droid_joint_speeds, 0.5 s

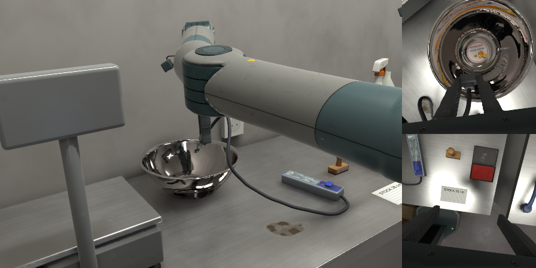R joints 107 60 -81 117 -71 107 -120, 489 -335 275, 0 0 -100, 0 -100 0, 128. L joints 94 16 -84 49 -90 98 -81, 786 162 169, -3 -3 -100, 91 -41 -1, 35. Torso joints 740. Camera 15 650 502, 80 -49 -34, -53 -85 -3

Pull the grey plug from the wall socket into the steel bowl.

[0.00, 0.00, 0.00, 0.00, 0.00, 0.00, 0.00, 0.00, -0.03, 0.06, 0.01, -0.08, 0.03, 0.01, 0.03, 0.81, 0.000]
